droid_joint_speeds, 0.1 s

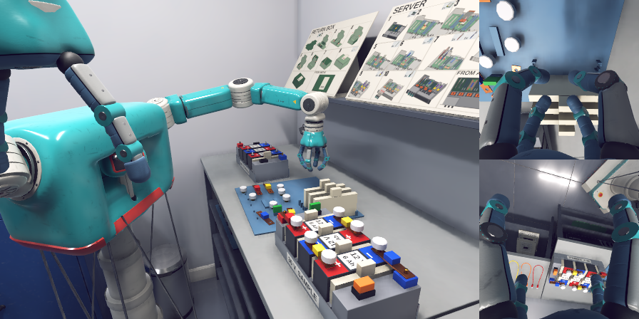R joints 122 88 -87 89 -61 115 121, 388 -418 1275, -1 0 -100, 0 100 0, 126, tips 0 -73 123, 72 0 123, 0 72 123, -72 0 123. L joints 91 55 -89 67 -76 82 100, 577 325 1000, 0 0 -100, 31 95 0, 32, tips 0 23 123, 23 0 123, 0 -23 123, -23 0 123. Torso joints 460. Base. Camera 587 -578 1341, -27 91 -32, 96 27 -7

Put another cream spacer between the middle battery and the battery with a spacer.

[0.01, 0.00, 0.00, 0.01, 0.00, 0.00, 0.01, 0.00, 0.000, 0.000, 0.000, 0.000, 0.000, 0.000, 0.000, 0.000, 0.000, 0.000, 0.000, 0.000, 0.04, -0.61, 0.02, -0.81, 0.01, 0.09, -0.18, 0.74, 0.000, 0.000, 0.000, 0.000, 0.000, 0.000, 0.000, 0.000, 0.000, 0.000, 0.000, 0.000, 0.000, 0.000, 0.000, 0.00]
